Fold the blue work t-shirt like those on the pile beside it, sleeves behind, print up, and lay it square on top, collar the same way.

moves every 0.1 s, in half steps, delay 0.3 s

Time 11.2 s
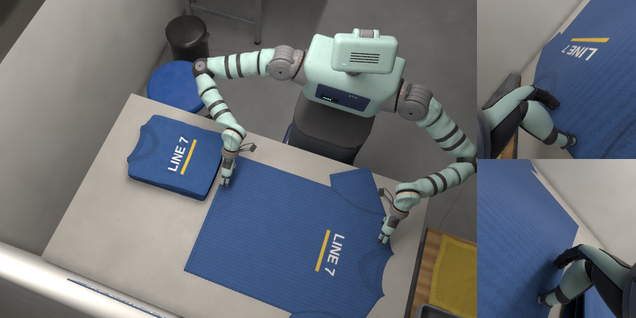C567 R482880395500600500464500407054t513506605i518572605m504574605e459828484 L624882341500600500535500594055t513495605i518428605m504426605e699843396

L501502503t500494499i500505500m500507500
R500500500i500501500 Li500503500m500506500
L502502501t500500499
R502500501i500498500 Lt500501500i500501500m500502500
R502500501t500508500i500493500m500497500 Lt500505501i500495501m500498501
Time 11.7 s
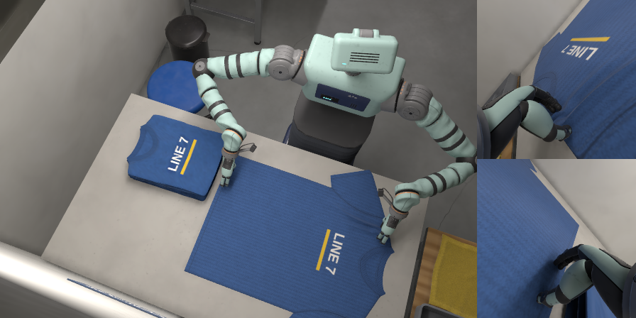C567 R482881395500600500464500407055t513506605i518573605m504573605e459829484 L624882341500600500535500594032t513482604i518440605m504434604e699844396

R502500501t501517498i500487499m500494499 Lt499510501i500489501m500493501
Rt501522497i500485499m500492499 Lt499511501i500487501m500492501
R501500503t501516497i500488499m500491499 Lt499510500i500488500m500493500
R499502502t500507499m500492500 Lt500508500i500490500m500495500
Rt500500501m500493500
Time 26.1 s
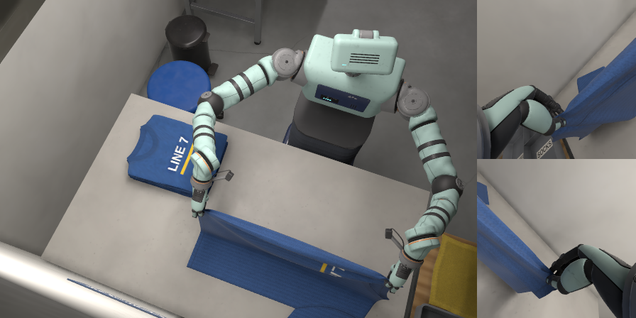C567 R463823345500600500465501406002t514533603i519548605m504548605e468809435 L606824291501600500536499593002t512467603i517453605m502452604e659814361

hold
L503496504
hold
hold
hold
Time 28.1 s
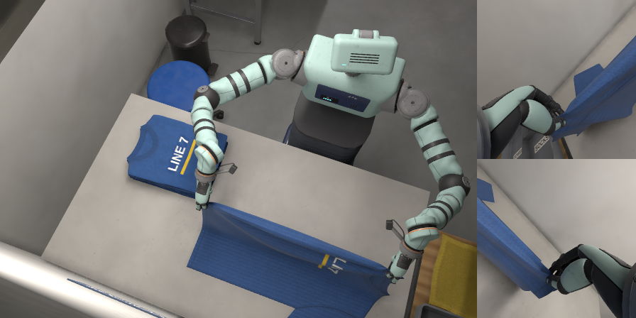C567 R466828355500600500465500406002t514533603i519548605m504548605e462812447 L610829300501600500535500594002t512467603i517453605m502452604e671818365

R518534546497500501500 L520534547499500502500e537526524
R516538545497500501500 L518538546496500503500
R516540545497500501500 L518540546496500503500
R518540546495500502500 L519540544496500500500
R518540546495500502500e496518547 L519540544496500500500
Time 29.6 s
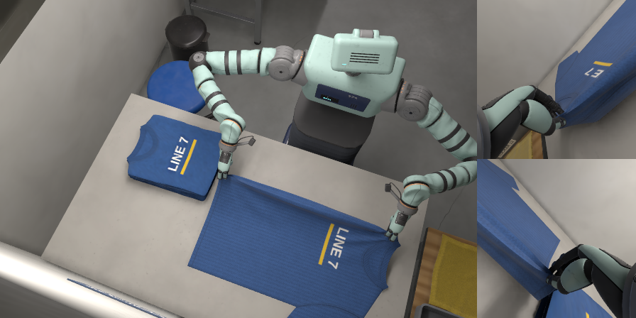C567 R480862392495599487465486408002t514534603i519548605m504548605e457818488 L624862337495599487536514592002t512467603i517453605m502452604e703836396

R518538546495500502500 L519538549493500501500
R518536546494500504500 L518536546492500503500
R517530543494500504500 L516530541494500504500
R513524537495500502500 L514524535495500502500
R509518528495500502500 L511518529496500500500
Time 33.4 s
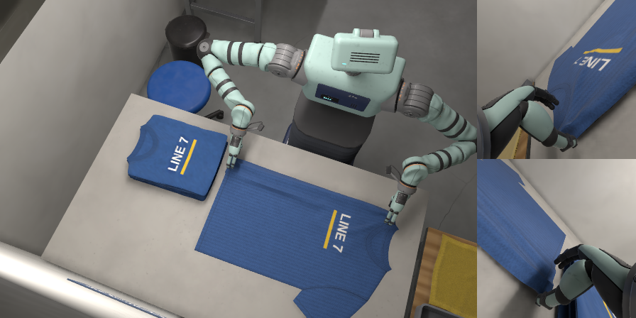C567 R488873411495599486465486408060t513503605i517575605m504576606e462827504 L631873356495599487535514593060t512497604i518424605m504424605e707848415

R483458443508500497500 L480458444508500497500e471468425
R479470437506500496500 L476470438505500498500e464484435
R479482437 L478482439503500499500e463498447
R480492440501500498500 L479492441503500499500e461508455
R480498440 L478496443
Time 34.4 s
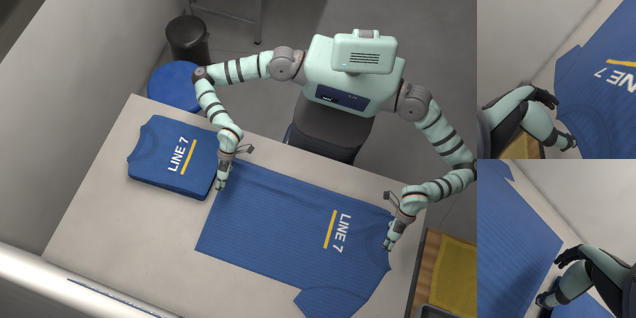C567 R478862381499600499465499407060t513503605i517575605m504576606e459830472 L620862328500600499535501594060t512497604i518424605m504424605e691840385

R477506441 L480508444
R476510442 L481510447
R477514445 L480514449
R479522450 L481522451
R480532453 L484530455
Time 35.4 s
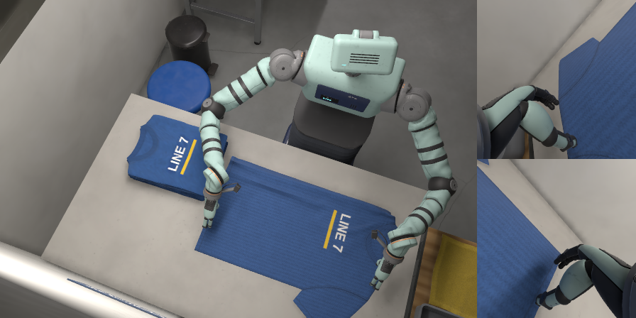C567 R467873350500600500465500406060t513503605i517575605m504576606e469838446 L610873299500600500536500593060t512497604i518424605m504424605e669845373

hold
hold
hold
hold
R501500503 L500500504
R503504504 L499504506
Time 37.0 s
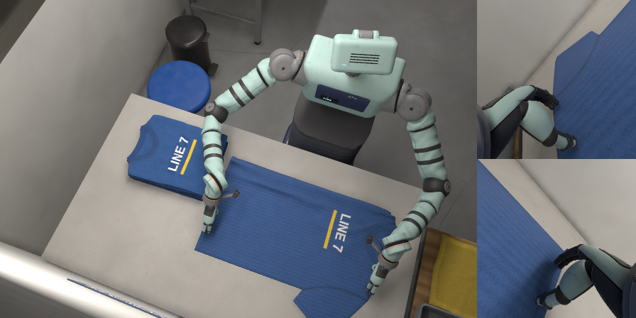C567 R466879349500600499465499406060t513503605i517575605m504576606e471841445 L608879298500600499535500593060t512497604i518424605m504424605e667847374

R502500501 L501500503
R501500503
R501500503 L501500503
R501502503 L501500503
R501502503 L502500501
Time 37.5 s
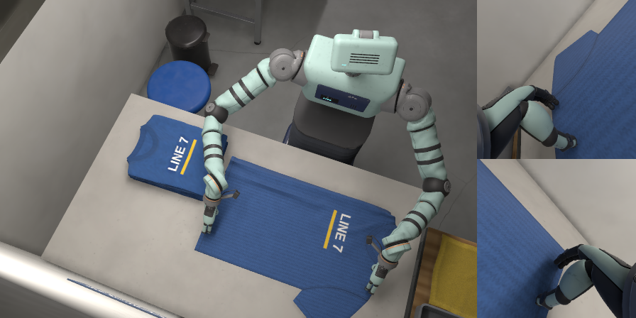C567 R466880349500600500465499406060t513503605i517575605m504576606e471841445 L608880298500600499535500594060t512497604i518424605m504424605e667847374

R501502503 L502500501
Rt500501500i500499500 Lt501497500i500502500m500501500
R501502503t500508500i500494500m500497499 L501500503t501491500i500506500m500503500
R499502502t500501500i500498500m500498500 L501502503t500497500i500502500m500501500
R499502502t500506500i500495500m500497500 L499504502m500502500
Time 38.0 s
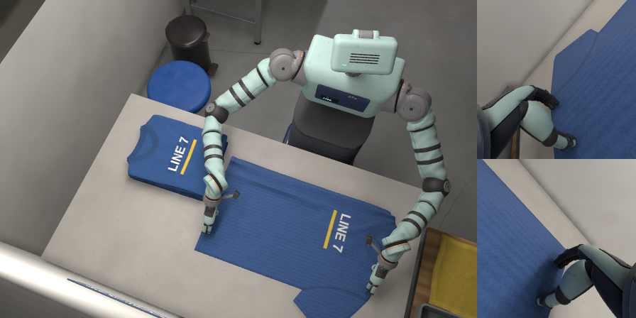C567 R466881349500600499465499406060t513503605i517575605m504576606e471842445 L608881298500600499535500594060t512497604i518425605m504424605e667848374

R502500501t501513499i500490500m500494500 L499504502t499500500i500501500m499500500
R501500503t500501500i500499500m500499500 L501502503t500494500i500504500m500502500
R501500503t500508499i500494499m500496499 L501504503t501488500i500508500m500503500
Rt500513498i500490499m500493499 Lt501484499i500510500m500505500
R500502500t500510499i500492500m500494500 Lt501489499
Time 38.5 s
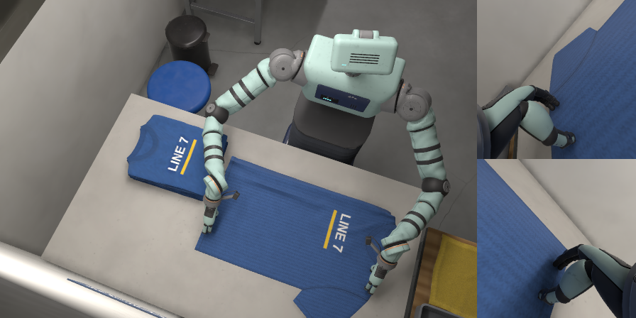C567 R466882349500600499465499406042t513514604i517566605m504571605e471842445 L608882298500600499535501594052t512492604i518429605m503426605e667848374

R500502500t500505499m500495500 Lm500505500
Ri500498500m500496500 L502504501i500504500m500504500
R501502503t500499500 Lt499500500i500503500
R501504503t500498501i500499500 Lm500502500
Lt499501501m500502500
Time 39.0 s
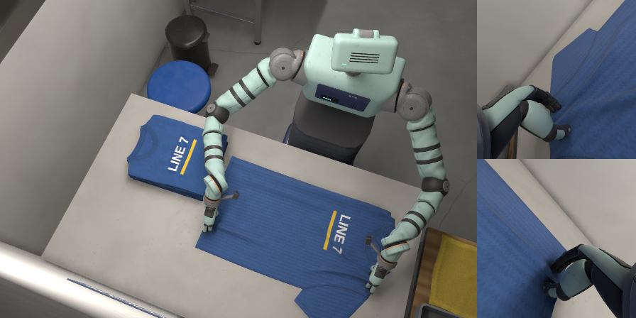C567 R466882349500600499465499406028t513521603i517559605m504564605e472842445 L608882298500600499535501594032t513480604i518437605m504433605e666848374

hold
Lt500502501i500501500
Rt500497500i500501500 Li499500500
Rt500494501i500504501m500502501 Lt500506500i500497500m500499500
Rt499491501i500508501m500505501 Lt499509500i500494500m500497500
Rt500490501i500509501m500506501 Lt499510500i500494500
R500504500t500491500i500509500m500505500 Lt500509500i500494500m500497500
R500504500t500492500i501507499m500504500 Lt500507500i500495500m500497500
Rt500493500i501506499 Lt500506500
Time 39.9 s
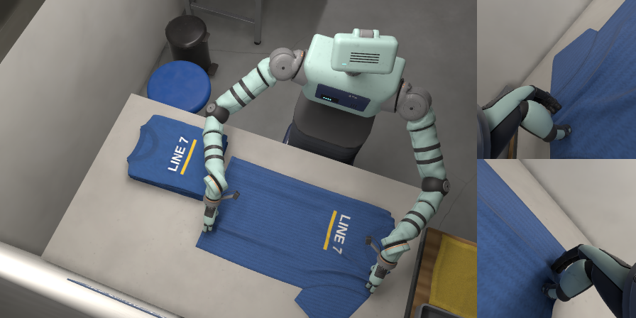C567 R467882349500600499465499406034t513517604i517562606m504565605e472843445 L608882298500600499535501594036t513484604i518436605m504434605e666848374

hold
Rt500502500i500499500 Lt500497500i500501500m500500501
R501502503t500511499i499493500m500497500 Lt501487500i500507500m500504500
Rt501521497i499486499m500494499 Lt502478497i500514499m500507499
Rt502529493i499481497m500491498 Lt502473494i500517497m500509498
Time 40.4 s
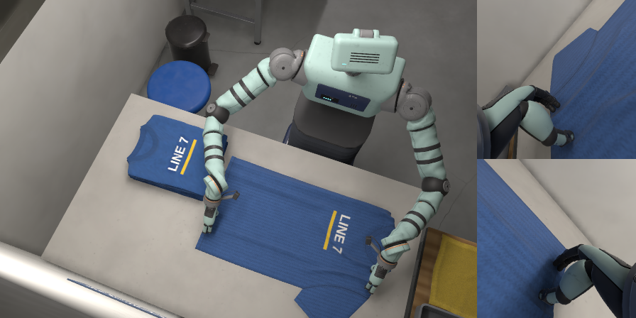C567 R466882349500600499465499406048t513509604i518571605m504569605e472842445 L608882298500600499535501594047t512491604i518431605m504431605e666848374

Rt503529491i500480496m500489498 Lt502474492i499518496m500511498
R502502501t502516495i500488497m500491499 Lt501487496i499510498
R501500503t500503500i500495499 Lt500499501i500503500m500504501
Rt499497502i500498500m500498501 Lt499504502i500501500
R501502503t499494503i500500501 L501502503t499505503i500500501
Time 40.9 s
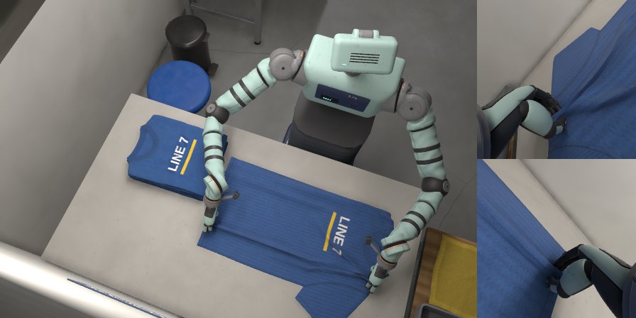C567 R466883349500600499465499406004t514538599i517551603m504558603e472843445 L608883298500600499535501594006t514464599i517448603m504442603e667849374

Rt499494503m500500501 L501504503t499505502
Rt499494502i500501501m500500501 Lt499505502i500499501m500500501
Rt499495502i500502501 L502506501
Rt499495502m500501501 Lt500504502
Ri500503501 Li500498501
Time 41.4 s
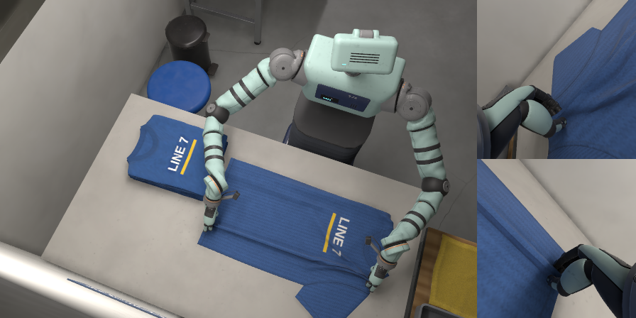C567 R466883349499600499465499406008t514533602i517551604m504555604e472843445 L608883298500600499535501594009t513468602i517448604m504444604e667849374

Rt500496501 Lt500504501
Rt500493501i500504501m500502501 Lt500506501i500496501m500499501
Rt500491501i500505501 Lt500509501i501495501m500498501
Rt500491501i500505501m500503501 L501506503t500509501i501494501
R500504500t499491501i500505501 Lt500509501i501494501m500497500
Rt499492501i500505501 Lt500508501i500494501m500498500
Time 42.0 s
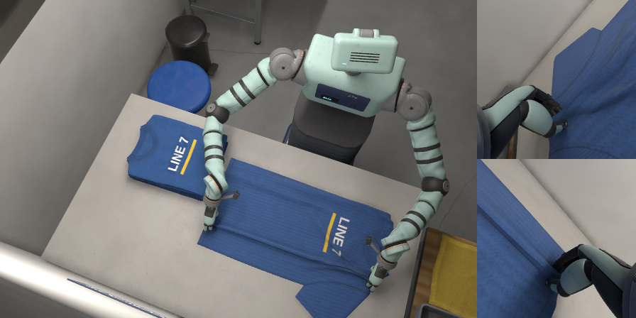C567 R466882349500600499465499406014t513528603i517554604m504556604e472843445 L608882298500600499536501593014t513472603i517447605m504444605e666848374

Rt500500501i500501501m500500501 Lt500499500i500499500m500501500
Rt501508499i500496499m500498500 Lt500493499i500504499m500503500
R502502501t501517496i500490498m500495499 L502506501t501485497i500509498m500505499
Rt502520493i500487496m500493498 Lt502480494i499513497m500507498
Rt502523490i500485494m500492497 Lt503476489i499515494m500508497
R501502503t502515493i499489496m500494498 Lt502481491i499513495m500507498
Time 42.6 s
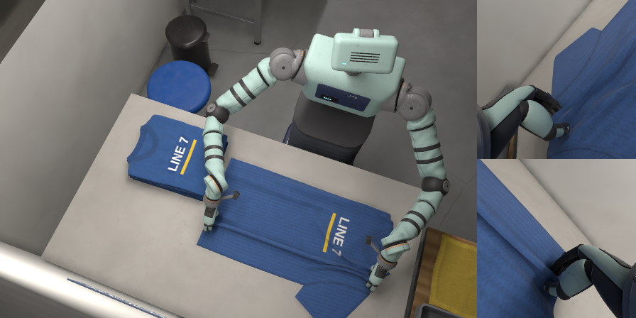C567 R466882349500600499465499407017t513526604i517555605m504556605e472843445 L608882298500600499535501593017t513475603i518446604m504444605e666848374

Rt501511496i499491497m500496499 Lt502485494i500510497m500505499
Rt501509497i499493498m500497500 Lt501489496i500508498m500503500
Rt501506499i500494499 Lt501492497i500507498
R499504502t500502500i500496499m500498500 Lt500495499i500505499m500502500
Rt500505498i500494498m500497499 L499506502
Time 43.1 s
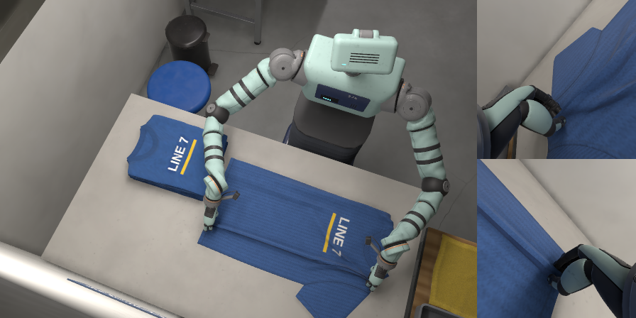C567 R467883349500600499465499406001t513536601i517549604m504551604e472843445 L608883298500600499535501593003t514466602i517451604m504449604e667849374

Rt500505498i500494498
Rt501513494i499489496m500494498 Lt501485494i499511496m500505498
Rt503523488i499482492m500491496 Lt503475487i499518492m500509496
Rt503524486 Lt503473485i499519491m500510496
Ri500482491m501491496 Li500520491
Rt504525486i500481491
L502506501t504473485m501509496
hold
Rm500490496 Li500521490
Lt504472484m501510495
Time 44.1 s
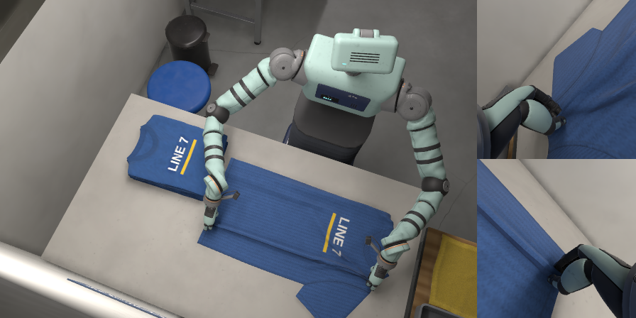C567 R466883349500600499465499406001t513536602i517549604m504550604e472843445 L608883298500600499536501593001t513466603i516451604m503452604e666849374

hold
R501500503i499480491 L501502503
R502494505 L504494506503500499500
R502482510503500499500 L506482510
R501468516t504526485 L509468513
R505456522i501479490m500491496 L511458519502500501500
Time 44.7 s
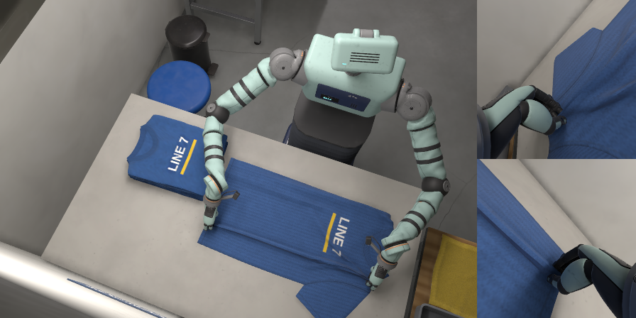C567 R466882349500600499465499406000t513536602i517549604m504549604e471843445 L609882298500600499535501594001t514466603i518451605m504452604e667848374

R509452528 L510454525
R512452530 L512452530
R513456533m501491496 L513454533
R514456535 L512456535
R515458538 L514458535
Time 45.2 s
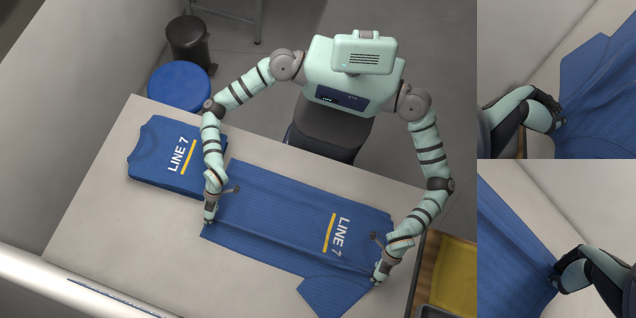C567 R468873354500600500465500407000t513536602i516549605m503548604e467838450 L611873302500600500535500593001t514465603i518451605m504452604e672845375

R514460540 L515460538
R515460543 L516460541
R517460543t504527485 L516460541
R517460543 L516460541
R515460543 L518462542
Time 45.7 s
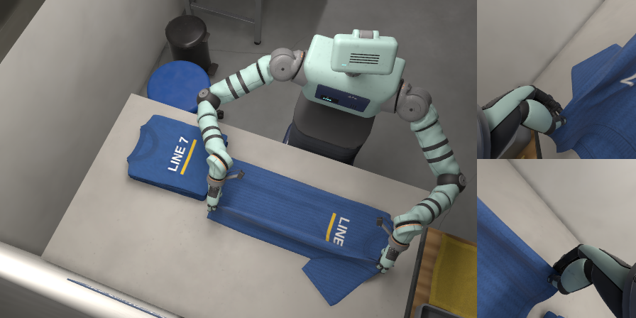C567 R471862364500600500465500406000t513536602i516549605m505547604e462833458 L614862312500600500535500594001t514465603i518451605m504452604e681840377

R515460543m499490495 L518462542
R515462543 L516460541
R516462541m500490495 L514460540
R516462541i500478489 L516462541
R516462541 L516462541e520474509
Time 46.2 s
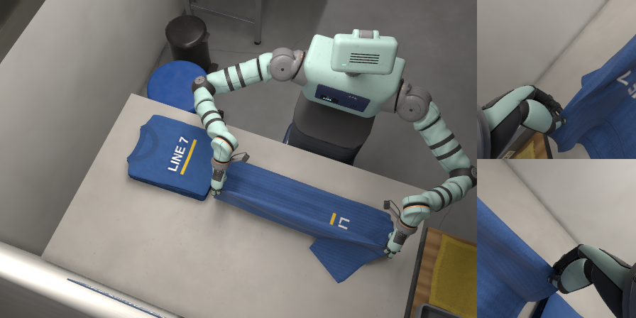C567 R476852375500600500465500406000t513536602i516549605m503548605e458825466 L619852323500600500535500594001t514465603i518451605m504452604e689833380

R515462543 L516462541
R517462543 L516462541
R517462543 L516462541
R515462543 L516462541
R515462543e501464531 L517464543
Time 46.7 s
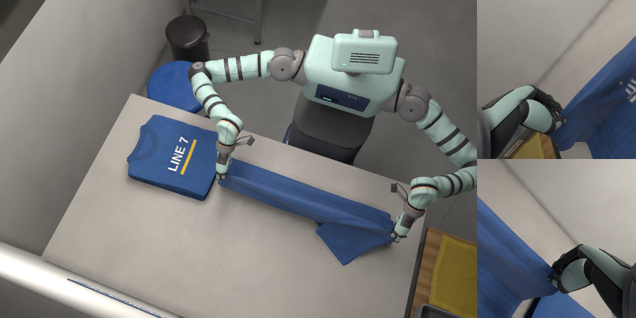C567 R480842386500600500465500406000t514536602i518549605m504547605e456814475 L623842334500600500535500594001t514465603i518451605m504452604e696824383

R517464543501500498500e503464530 L517464543
R516466545 L518464542
R514464544 L518464542e518464524
R515464543 L516466541e514470522
R514472540 L513472537e513476519
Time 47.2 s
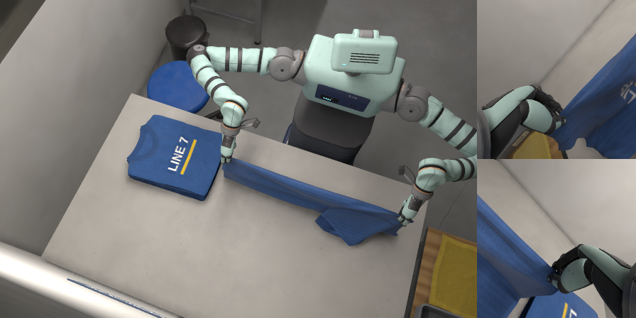C567 R485833398500600500465500406000t514536602i518549605m504547605e457802485 L627833345500600500535500594001t514465603i518451605m504452604e703813390

R512480530 L511478529e509484513
R508484521 L509482519
R502490514e500508504 L506490512
hold
hold
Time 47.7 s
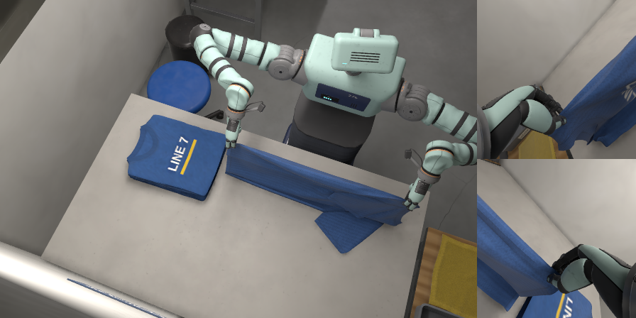C567 R489826407500600500465500406000t514536602i518549605m504547605e460795494 L631826355500600501535500594001t514465603i518451605m504452604e707807395

hold
hold
hold
L501496503
R500496504
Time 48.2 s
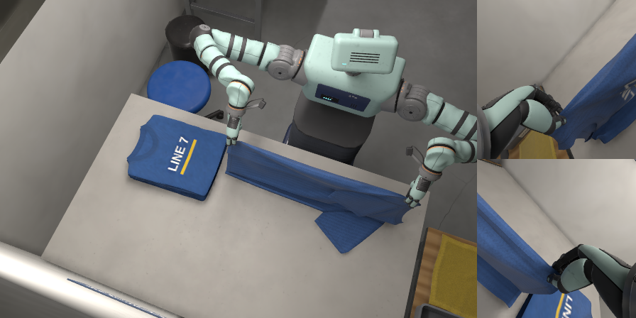C567 R489825408500600500465501406000t514536602i518549605m504547605e460794494 L631825355500600501535499594001t514465603i518451605m504452604e707807395

hold
hold
hold
hold
hold
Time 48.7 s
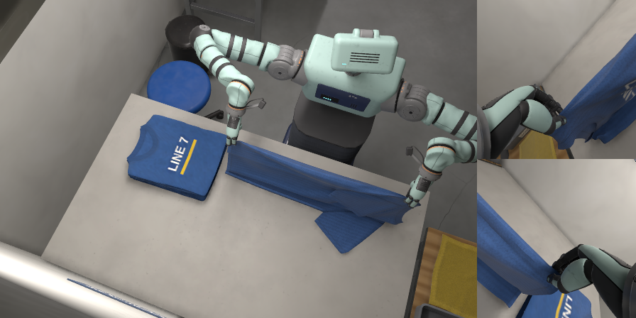C567 R489825409500600500465501406000t514536602i518549605m504547605e460795494 L631825356500600501535499594001t514465603i518451605m504452604e707806395

hold
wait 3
R498502495 L500502496
R494506488 L497506488
R490510480e502480490 L492512479498500499500
R486516473e492510474 L490516473
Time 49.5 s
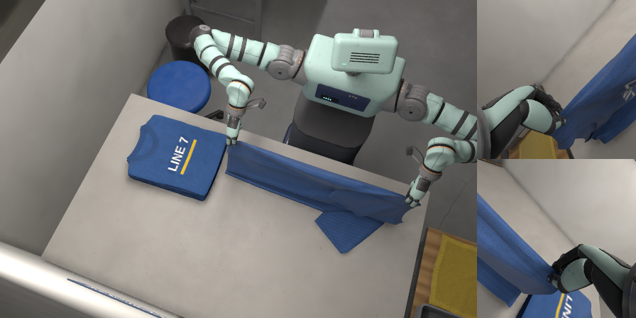C567 R489825408500600501465501406000t514536602i518549605m504547605e460793494 L631825355500600501535499594001t514465603i518451605m504452604e707807395

R483524465499502502500e481546456 L488522465
R483530461e479562450 L486528460
R486534460500500500500e483562452 L485532462
R485534462e490560455 L486536465500500500500
R486534465502500501500 L486536465503500499500
